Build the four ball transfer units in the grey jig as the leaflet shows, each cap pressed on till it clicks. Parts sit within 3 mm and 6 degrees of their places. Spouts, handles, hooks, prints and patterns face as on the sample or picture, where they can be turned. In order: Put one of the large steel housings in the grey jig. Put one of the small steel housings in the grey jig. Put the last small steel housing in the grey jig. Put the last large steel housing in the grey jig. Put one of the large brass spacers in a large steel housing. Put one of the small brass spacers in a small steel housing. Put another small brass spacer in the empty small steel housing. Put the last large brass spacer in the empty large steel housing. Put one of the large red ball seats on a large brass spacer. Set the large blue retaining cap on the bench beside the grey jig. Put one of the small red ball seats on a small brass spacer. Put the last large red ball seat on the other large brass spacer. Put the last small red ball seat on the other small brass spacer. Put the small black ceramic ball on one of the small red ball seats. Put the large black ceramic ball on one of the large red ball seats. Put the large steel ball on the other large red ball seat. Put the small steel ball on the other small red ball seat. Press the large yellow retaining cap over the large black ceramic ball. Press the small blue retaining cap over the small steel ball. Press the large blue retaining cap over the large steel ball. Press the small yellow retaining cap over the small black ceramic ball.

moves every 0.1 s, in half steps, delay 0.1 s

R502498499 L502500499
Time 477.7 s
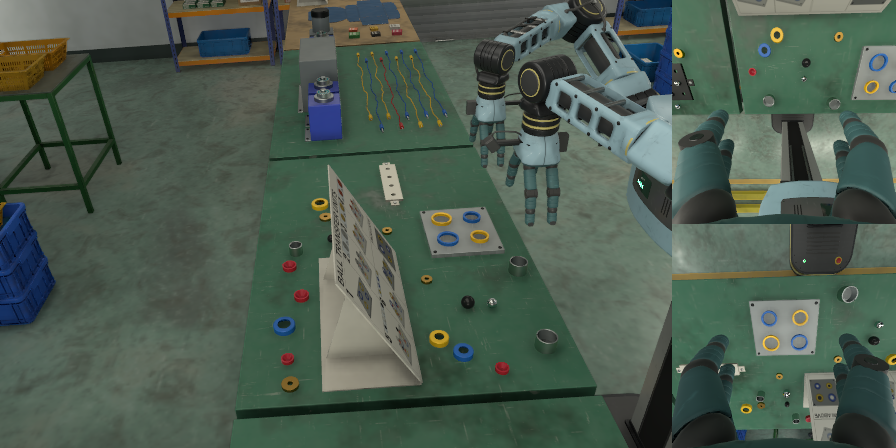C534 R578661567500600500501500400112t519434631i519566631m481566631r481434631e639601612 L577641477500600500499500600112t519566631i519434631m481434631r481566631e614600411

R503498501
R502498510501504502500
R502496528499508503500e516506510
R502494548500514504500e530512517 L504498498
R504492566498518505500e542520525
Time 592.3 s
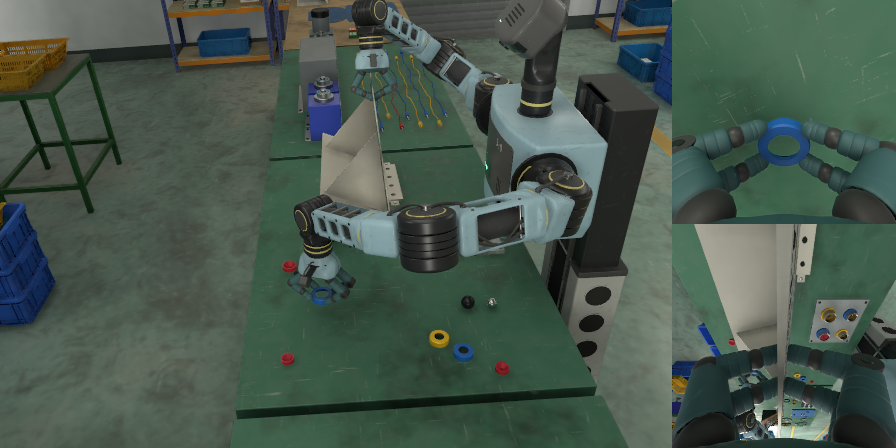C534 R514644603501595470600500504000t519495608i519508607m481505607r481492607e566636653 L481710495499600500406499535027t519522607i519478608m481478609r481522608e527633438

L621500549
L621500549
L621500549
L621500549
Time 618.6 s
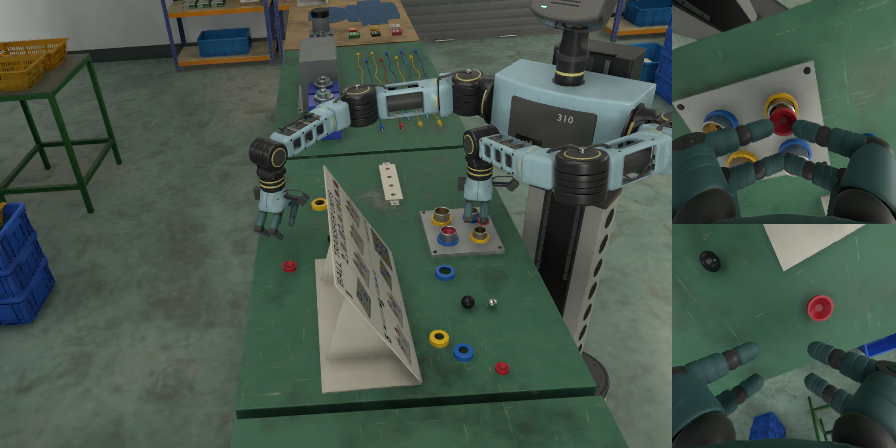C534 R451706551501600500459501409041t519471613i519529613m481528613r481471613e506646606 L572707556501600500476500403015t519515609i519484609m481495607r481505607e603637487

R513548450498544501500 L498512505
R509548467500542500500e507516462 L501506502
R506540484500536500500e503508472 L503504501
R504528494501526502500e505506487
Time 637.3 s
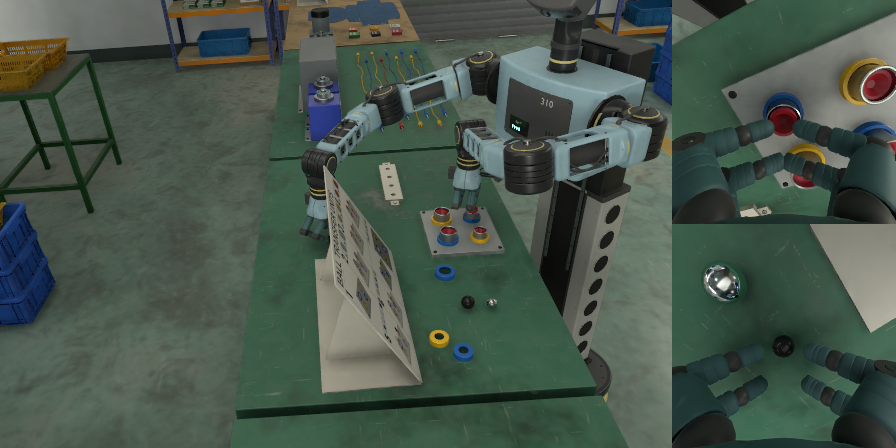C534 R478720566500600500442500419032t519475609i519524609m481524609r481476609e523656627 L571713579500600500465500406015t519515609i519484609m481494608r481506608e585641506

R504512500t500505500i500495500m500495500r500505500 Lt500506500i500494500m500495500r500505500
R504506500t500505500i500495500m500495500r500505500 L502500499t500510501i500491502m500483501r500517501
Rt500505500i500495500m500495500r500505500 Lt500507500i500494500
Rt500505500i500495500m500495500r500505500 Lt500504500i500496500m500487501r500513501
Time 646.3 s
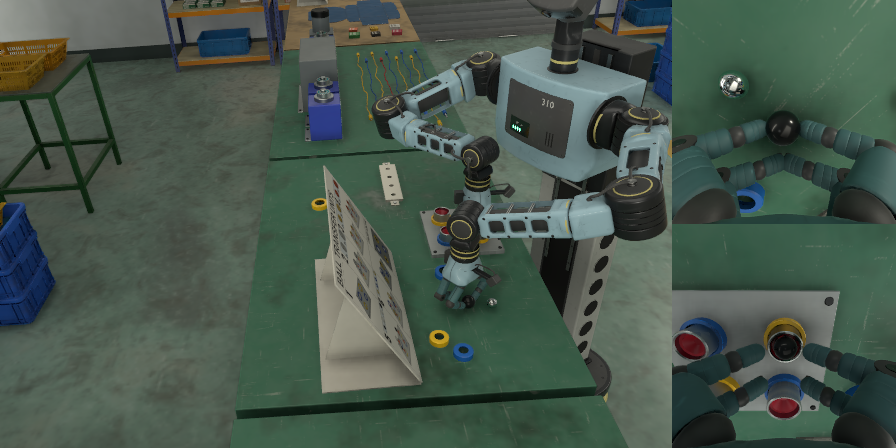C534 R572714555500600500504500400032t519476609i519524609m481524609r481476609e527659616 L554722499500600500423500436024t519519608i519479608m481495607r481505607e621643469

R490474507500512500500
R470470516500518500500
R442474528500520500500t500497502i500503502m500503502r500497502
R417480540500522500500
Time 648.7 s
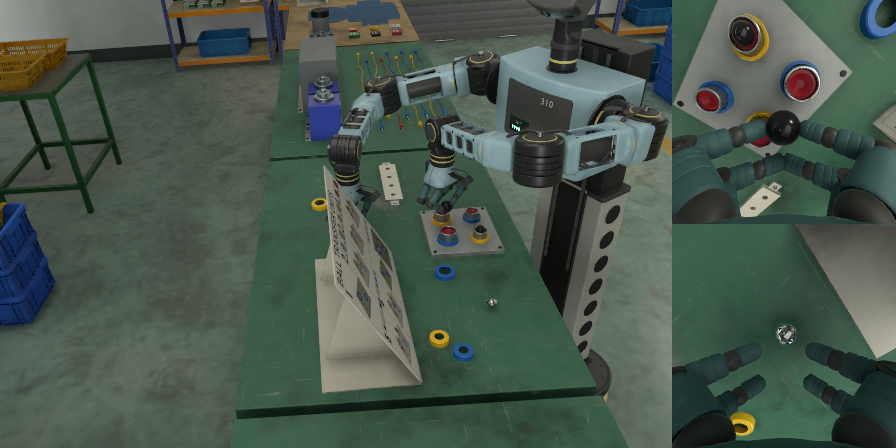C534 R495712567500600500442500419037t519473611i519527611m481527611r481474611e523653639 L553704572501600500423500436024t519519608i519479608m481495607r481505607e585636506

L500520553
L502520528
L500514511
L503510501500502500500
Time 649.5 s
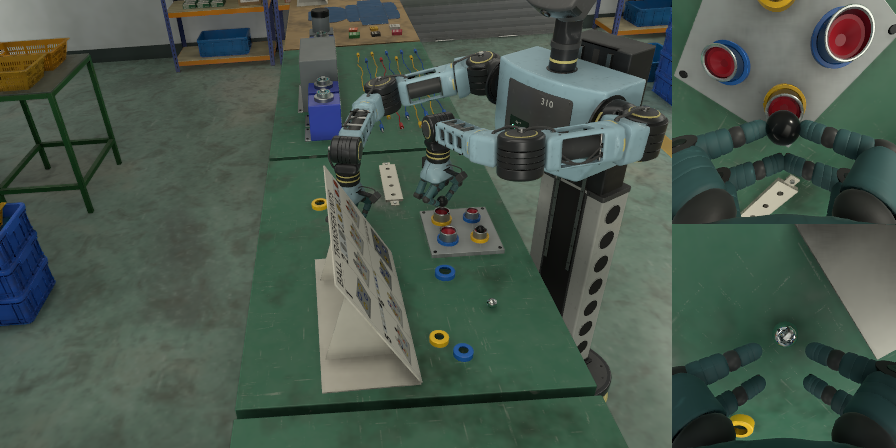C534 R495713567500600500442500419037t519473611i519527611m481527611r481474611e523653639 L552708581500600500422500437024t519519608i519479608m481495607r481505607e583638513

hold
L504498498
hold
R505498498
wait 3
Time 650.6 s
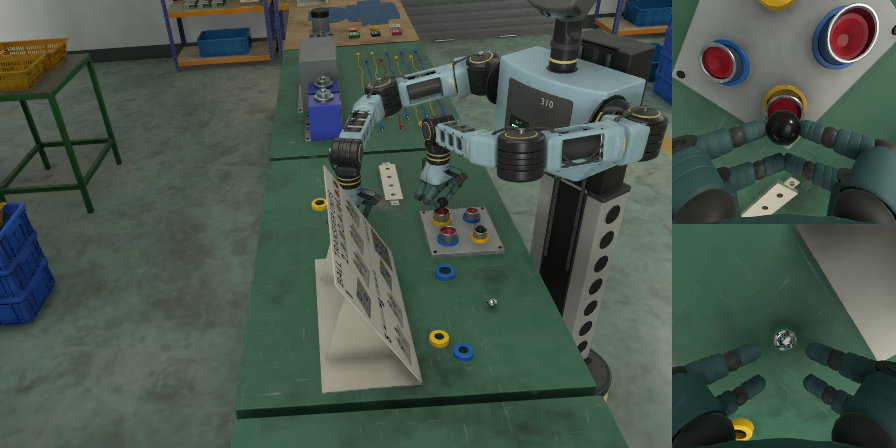C534 R496715566500600500442500419037t519473611i519527611m481527611r481474611e523654638 L552709581500600500423500437024t519519608i519479608m481495607r481505607e583638512

R504534498 L502516499t500498499i500504498m500502498r500498498
R504530500t500503498i500497498m500497498r500503498 L502512499t500501500i500499500m500499500r500501500
R504522500 Lt500503500i500497501m500497500r500503500
R502514499t500503498i500497498m500497498 Lt500504500i500497501m500495500r500505500
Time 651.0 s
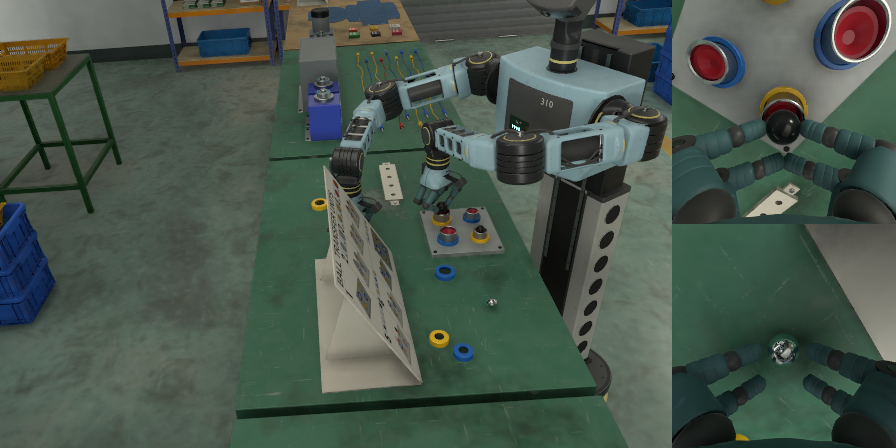C534 R496720566500600500442500419035t519475610i519526610m481526610r481475610e523656637 L552712581500600500423500437027t519521609i519478609m481493608r481507608e583640513

Rt500504499i500496499m500496499r500504499 Lt500508504i500490507m500482502r500518502
Rt500505500i500495500m500495500r500505500 Lt500506504i500494505m500483503r500517503
Rt500505500i500495500m500495500r500505500 Lt500502501i500498501m500486502r500514502
Rt500499500i500501500m500495500r500505500 Li500503497m500493501r500507501
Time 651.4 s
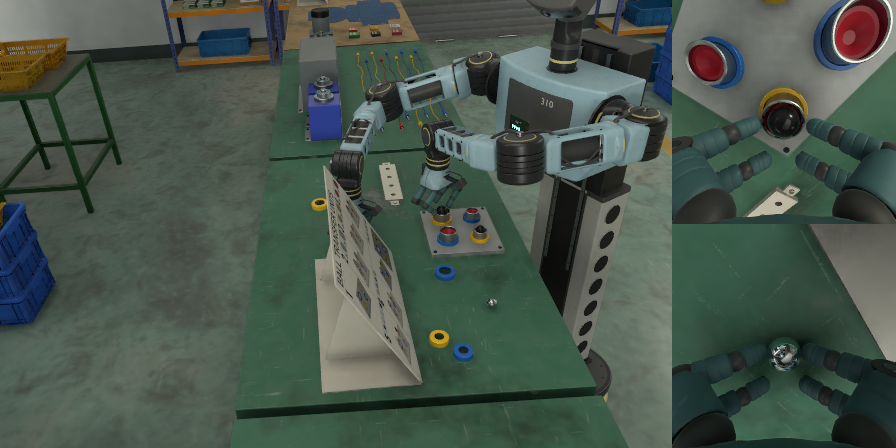C534 R496722566500600500442500419027t519479609i519522609m481521609r481479609e523657637 L552712581500600500423500437041t519528612i519471614m481478610r481521610e583640513

Ri500501499m500495500r500505500 Li500503497
Rm500495500r500505500
Rm500495500r500505500
Rm500495500r500505500
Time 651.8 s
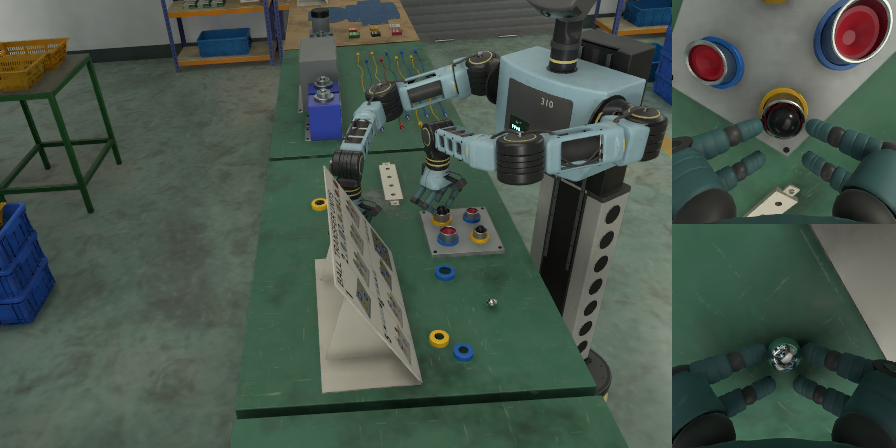C534 R496722566500600500442500419029t519478609i519523609m481516609r481485609e523657637 L552712581500600500423500437036t519526611i519474611m481474610r481526610e583640513

Rm500495500r500505500
Rm500495500r500505500
Rm500495500r500505500
Rm500495500r500505500
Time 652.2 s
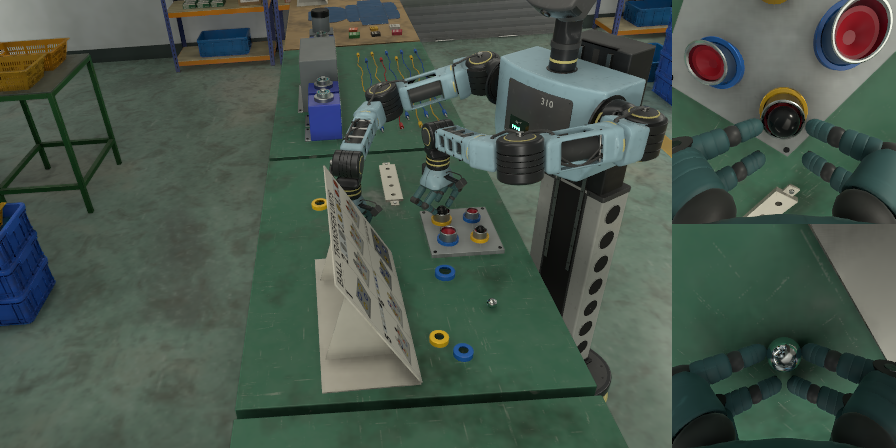C534 R496722566500600500442500419029t519478609i519523609m481510609r481491609e523657637 L552712581500600500423500437036t519526611i519474611m481474610r481526610e583640513

Rm500495500r500505500
Rt500504498i500495498m500496497r500503497
Rt500507496i500489495m500492493r500507493
Rt500510495i500486492m500489490r500511490
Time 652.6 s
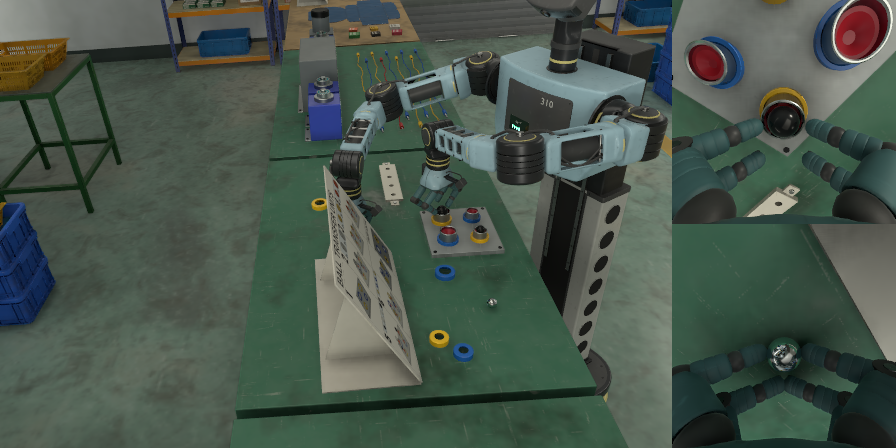C534 R496722566500600500442500419026t519479608i519522608m481506609r481494609e523657637 L552712581500600500423500437036t519526611i519474611m481474610r481526610e583640513

hold
hold
Ri500487492
hold
L504500498
L505500498
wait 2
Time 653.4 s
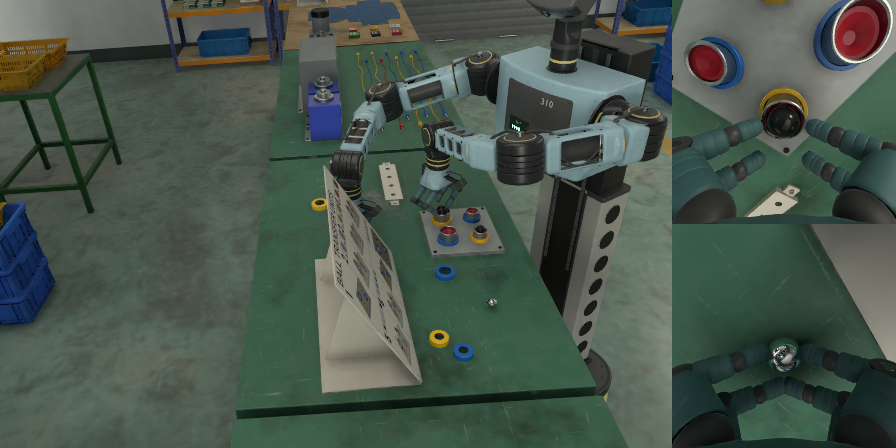C534 R496722566500600500442500419024t519480608i519520608m481505608r481495607e523657637 L552712581500600500423500437036t519526611i519474611m481474610r481526610e583640512

hold
L502488499
L503476497499502503500
L505460482
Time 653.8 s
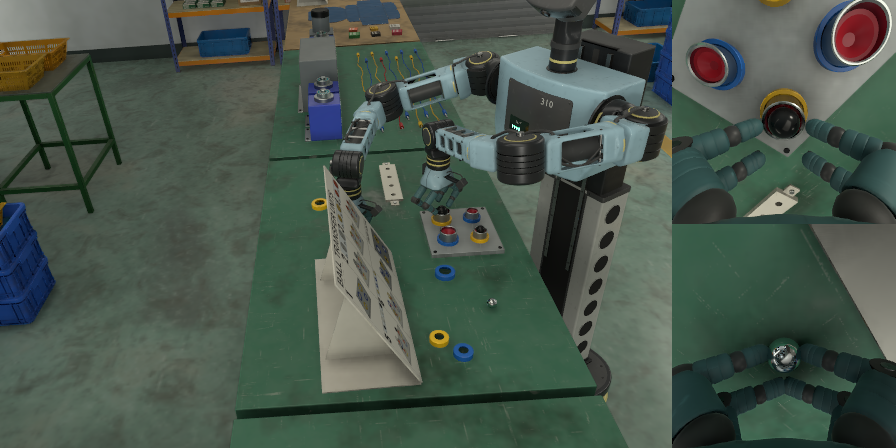C534 R496722566500600500442500419024t519480608i519520608m481505608r481495607e523657637 L552712580500600500423500437036t519526611i519474611m481474610r481526610e583640512

L510452465500504500500
R504488500501498502500 L515452436500504500500t500497498i500504498m500504498r500496498
R504474500501494502500 L520460408500504500500t500498499i500502499m500502499r500499499
R506452499501490502500e495476502 L523472391500504500500t500496498i500505497m500506497r500495497
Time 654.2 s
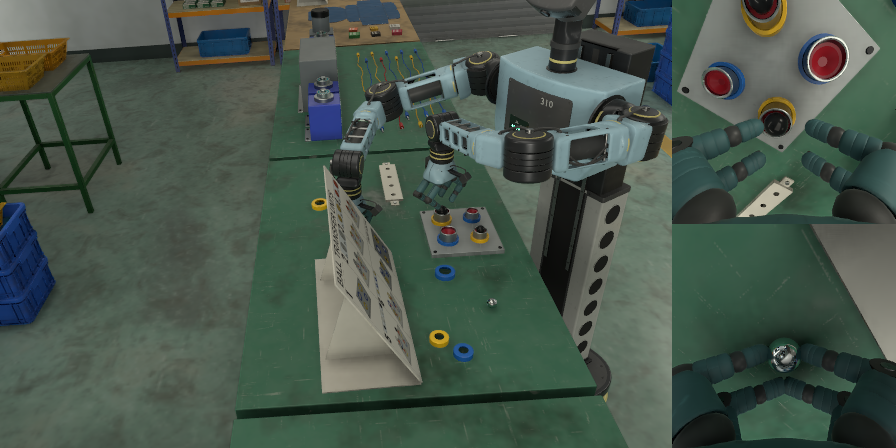C534 R496721566500600500442500419024t519480608i519520608m481505608r481495607e523657637 L554704574499600500421500438034t519525610i519475610m481475610r481524610e585636507

R513434501500488500500e493472503 L526482383500504500500t500500499i500500499m500500499r500501500
R534420502500486500500e494466516 L527490380499504498500i500499500m500499500r500501500
R556420508500486500500 L526494378499504498500
R583436513502484499500 L526496378499504498500t500500501
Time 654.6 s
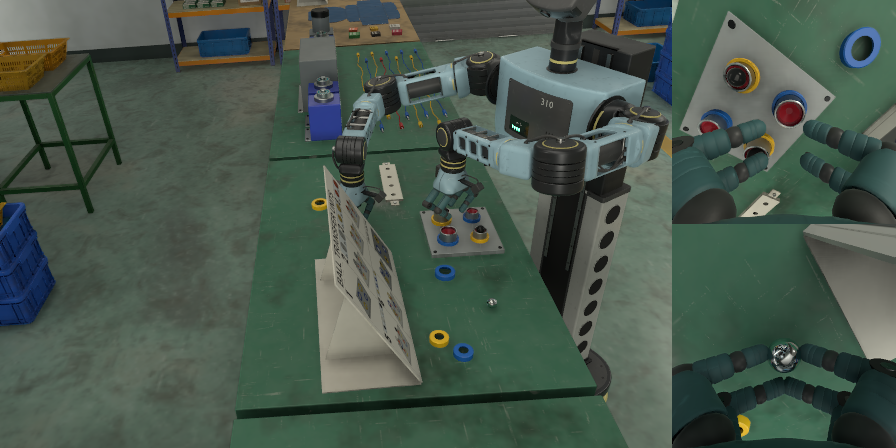C534 R498711566499600500448499415024t519480608i519520608m481505608r481495607e523653639 L557701555499600501420500440032t519524609i519476609m481477609r481524609e594633491

R601456514502484499500 L527498380497506499500
R614478510501484497500 L527500380
R619490506501486497500 L526502378497504499500
R620498494501486497500 L526504378499504498500
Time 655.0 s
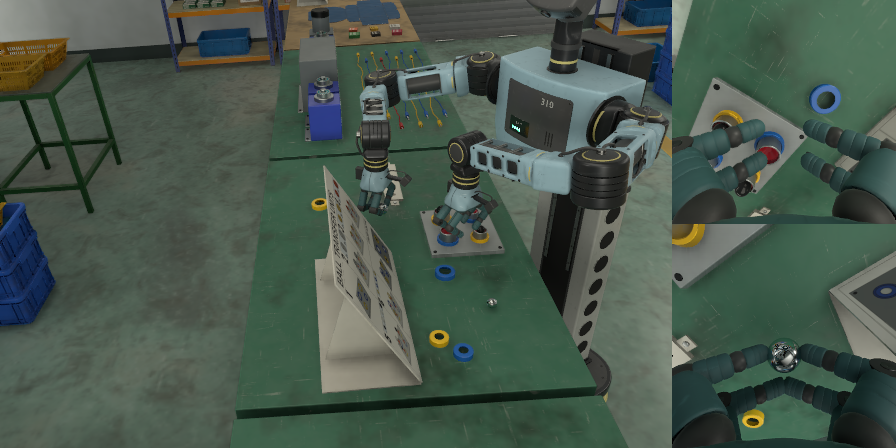C534 R514704568499600500456499410024t519480608i519520608m481505608r481495607e523650644 L561701535499600500418499442032t519524610i519476609m481476609r481524609e607633477

R620500483501484497500 L526506378500504500500
R618500469502484499500e496506453 L525512381500504500500e589504460
R613500458500484500500e496504438 L526520383500504500500
R605502450500484500500 L524530393497504499500
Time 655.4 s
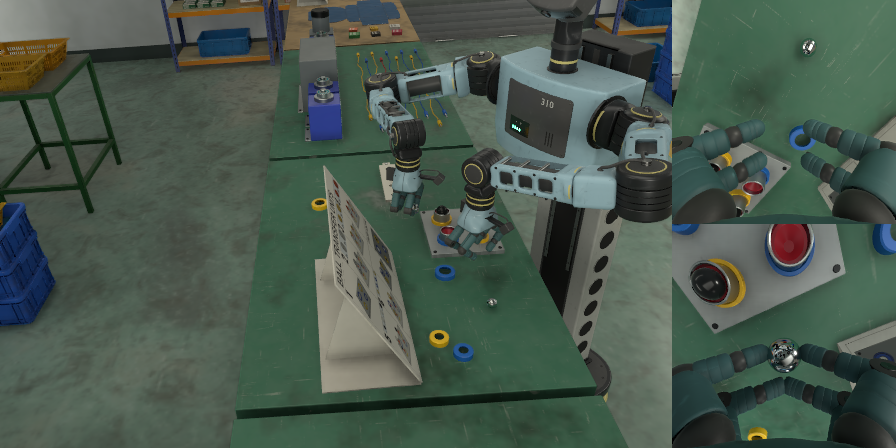C534 R534704565499600501464500407024t519480608i519520608m481505608r481495607e523652641 L565703515499600501417500444032t519524610i519476609m481476609r481524609e623634468

R596506450499484498500 L521542405497504499500
R580510457499484498500 L513548432497504499500
R560514468499486498500 L510550458498504501500
R536518482499488498500 L505540482
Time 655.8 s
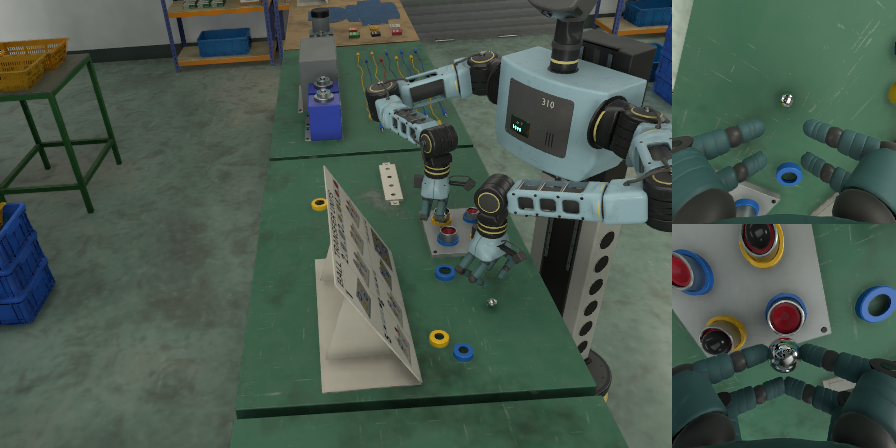C534 R549705557499600501472500404024t519480608i519520608m481505608r481495607e523653629 L568709499500600501416500446032t519524610i519476609m481476609r481524609e634637465

R519518494499492498500 L502528495498502501500
R506512499 L500516500
hold
R501502502
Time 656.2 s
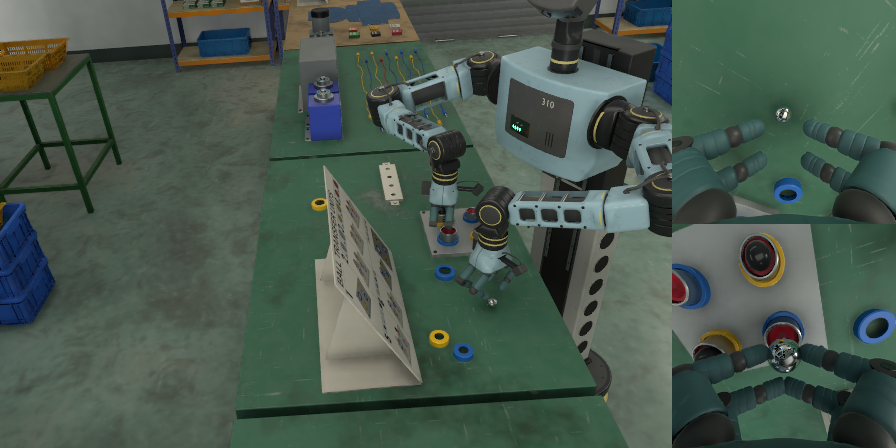C534 R552708555499600500477500403024t519480608i519520608m481505608r481495607e523655625 L568714498499600500415500447032t519524610i519476609m481476609r481524609e634639465

L502500504
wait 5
R500500504
L500498504
R500500504
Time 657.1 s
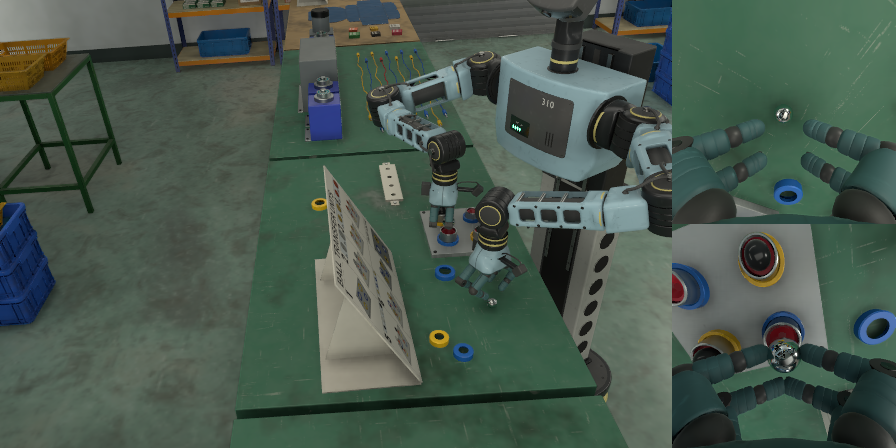C534 R552708555500600500477500403024t519480608i519520608m481505608r481495607e523655626 L568715498499600500415499447032t519524610i519476609m481476609r481524609e634639465

hold
hold
hold
R502504504t500507497i500487491r500509493 L503508501
R503510503 L502516504
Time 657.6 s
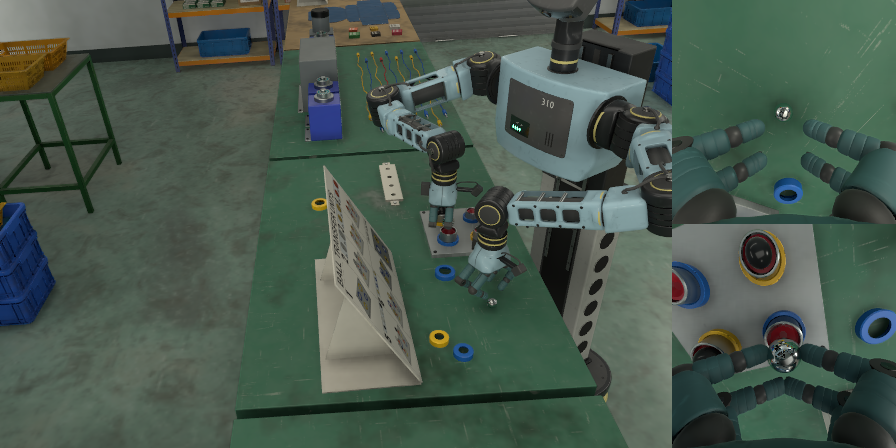C534 R552708555500600500477500403024t519480608i519520608m481505608r481495607e523655626 L568715498499600500415499447032t519524610i519476609m481476609r481524609e634639465

R503516503 L502526504
R503518503t500505497i500491494m500493494r500507495 L501532502
R502516504t500502499i500497498m500498498r500502498 L501532502500500500500
R501510502t500499500i500501500m500501500r500499500 L503528501t500494499i500505500m500505500r500495500
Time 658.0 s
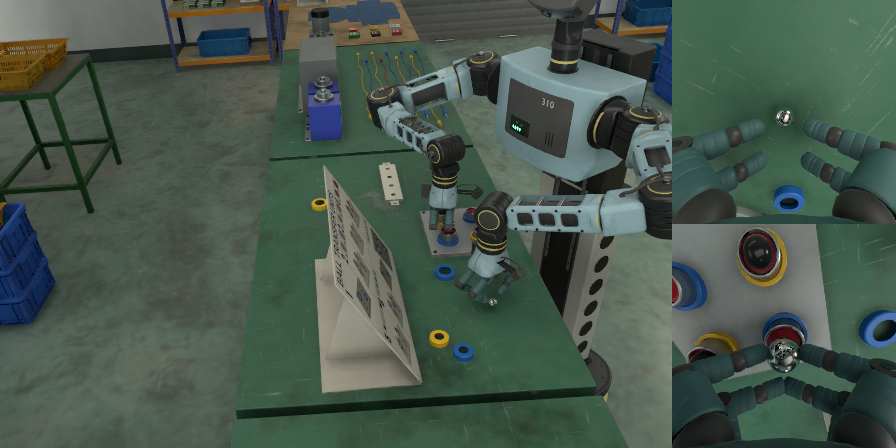C534 R552711555500600500477500403024t519480608i519520608m481505608r481495607e524657626 L568718498500600500415500447032t519524610i519476609m481476609r481524609e633641465

R501506502t500497500i500503501m500503500r500497500 L501520502
Rt500496500i500504501m500505499r500495499 L501514502t500495500i500505500m500505500r500495500
Rt500492504i500508505m500518502r500482502 Lt500495500i500505500m500505500r500495500
Rt500496503i500506504m500517503r500482503 Lt500495500i500505500m500505500r500495500
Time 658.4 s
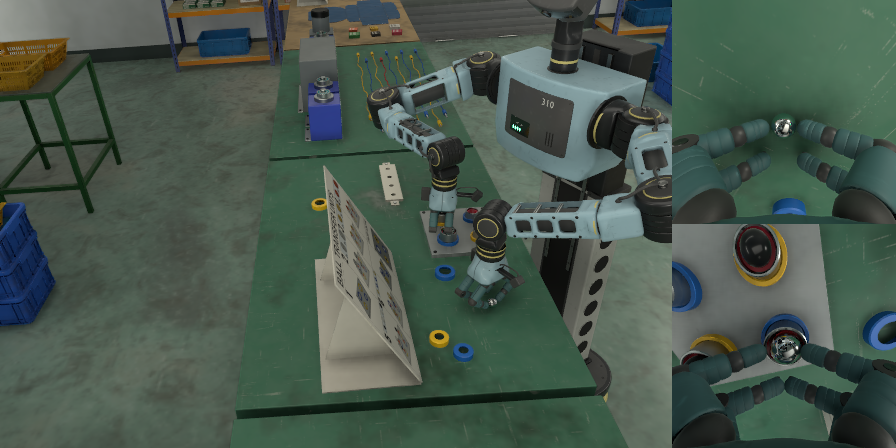C534 R552712555500600500477500403030t519477609i519523609m481509608r481492608e524657626 L568722498500600500415500447022t519519609i519480609m481480609r481520609e632642465

Rt500499501i500502501m500514502 Lt500499500i500501500m500505500r500495500
R501498502i500499499m500507501 Lt500501500m500505500r500495500
Li500500499m500505500r500495500
Lm500505500r500495500
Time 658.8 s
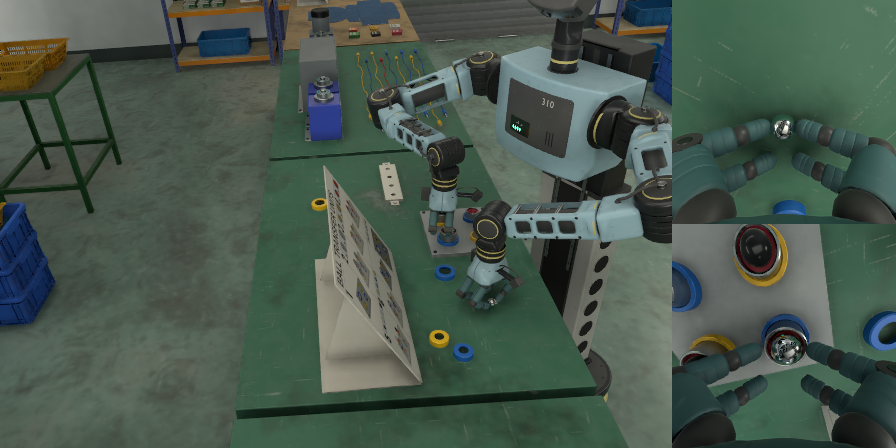C534 R552712555500600500477500403037t519473611i519527611m481525610r481475610e524657626 L568723498500600500415500447019t519517610i519481610m481486609r481515609e632643465

Lm500505500r500495500
Lm500505500r500495500
Lm500505500r500495500
Lm500505500r500495500
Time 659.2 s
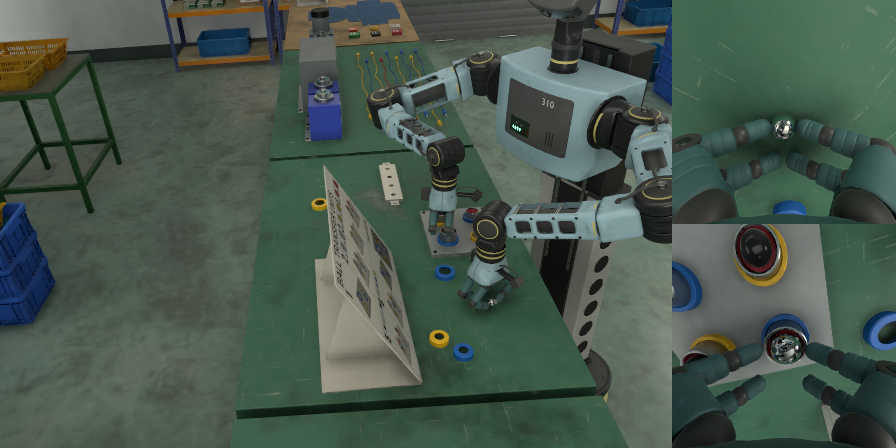C534 R552712555500600500477500403037t519474611i519527611m481526611r481474610e524657626 L568723498500600500415500447020t519518609i519481609m481491609r481509609e632643465

Lt500497498i500504498m500503498r500498498
Lt500494496i500509495m500506494r500494494
Lt500492494i500512492m500509491r500491491
Lt500493495i500511493
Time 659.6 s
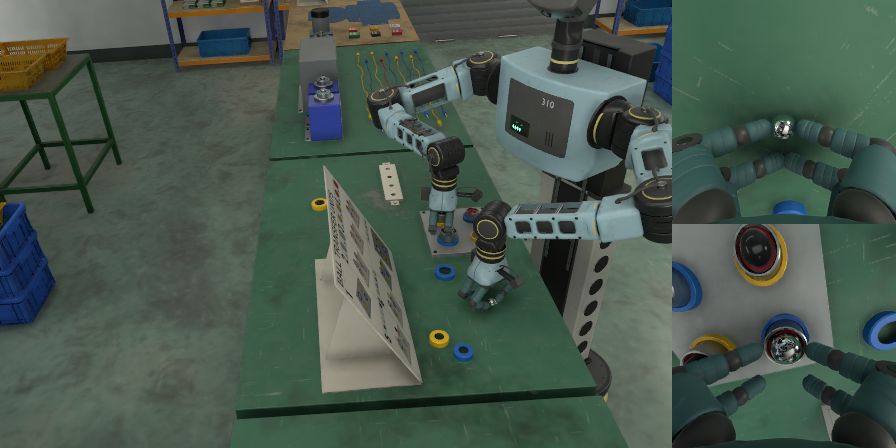C534 R552712555500600500477500403037t519474611i519527611m481526611r481474610e524657626 L568723498500600500415500447018t519516608i519482609m481494609r481506608e632643465

Lt500493496i500511493
Lt500493497m500508494r500492494
R501494502500496500500 L501492502500504500500
R501484502500492500500 L501482502500508500500
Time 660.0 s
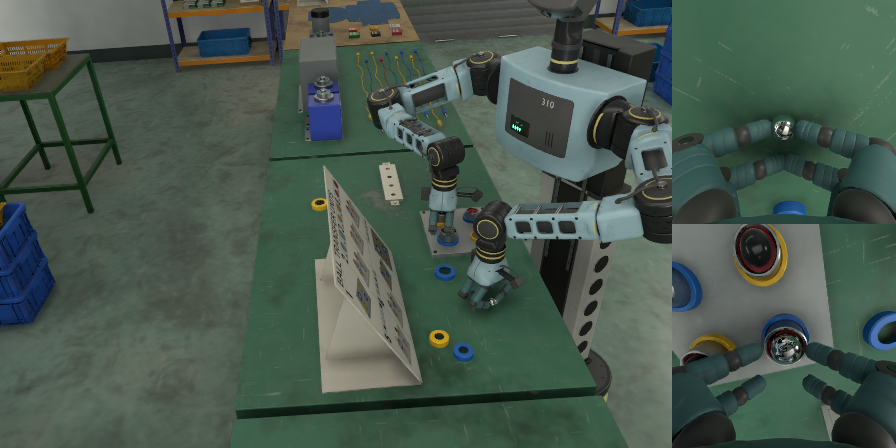C534 R552712555500600500477500403037t519474611i519527611m481526611r481474610e524657626 L568723498500600500415500447016t519515608i519483608m481495607r481506607e632643465

R489476509500486500500 L502464505500514500500
R470474522500480500500 L503446512499520498500
R444478541500474500500t500499501i500501501m500502501r500498501 L504432533499526498500
R420484556500472500500 L506426561499528498500e482466504
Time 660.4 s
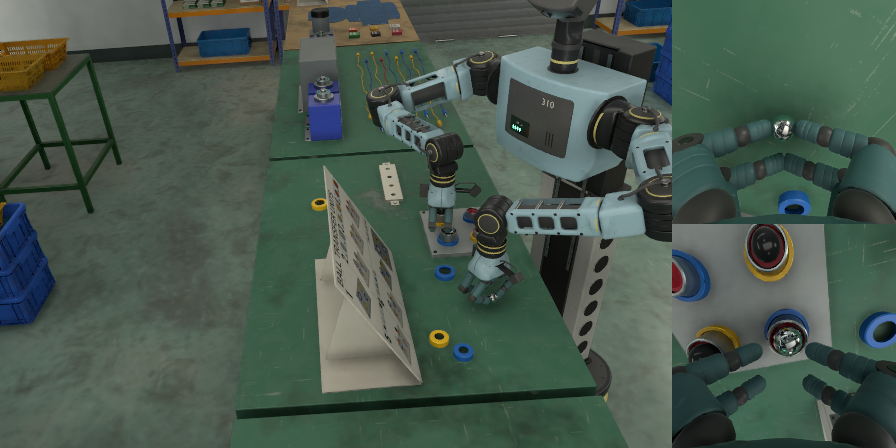C534 R550709556500600500483500401037t519474611i519527611m481526611r481474610e523656628 L568718499500600500412500453016t519515608i519483608m481495607r481506607e633641465

R403488568500470500500t500499501r500498501 L508434586500528500500e466468511
R394492572500470500500m500501501r500499501 L511448607500530500500
R391496575500470500500 L514466614500530500500
R389498574500472500500 L515478621502530499500
